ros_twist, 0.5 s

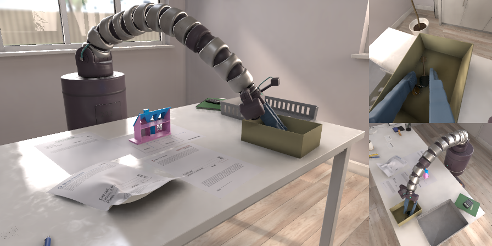R 822 321 28, 50 39 -77, 59 -81 -3, 42. Camera 1324 -534 381, -73 61 -31, 64 77 0

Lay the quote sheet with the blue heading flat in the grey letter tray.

twist: {linear: {x: -0.003, y: -0.002, z: 0.070}, angular: {x: 0.00, y: -0.02, z: 0.00}}
gripper: {position: 0.042}
